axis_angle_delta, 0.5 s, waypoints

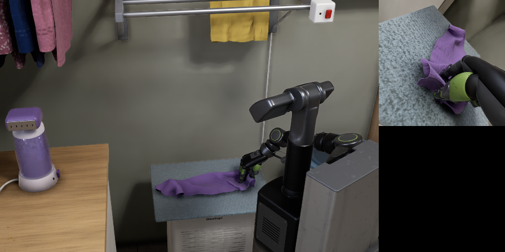R 491 -277 38, 3 4 -100, 54 84 5, 13, tips 16 43 113, 25 82 114, 7 64 116, -12 46 64, -26 44 58. Camera -578 814 1149, 70 -52 -50, -60 -80 -1

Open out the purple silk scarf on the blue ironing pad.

position: 0.0 0.0 -0.1; rotation: -0.16 0.98 -0.08 0.1; gripper: 0.0; thumb: 0.8 4.3 -2.8; index: -0.1 -2.4 -0.3; middle: -0.3 -2.7 -1.3; ring: 0.0 0.0 -0.3; little: 0.1 0.0 -0.3
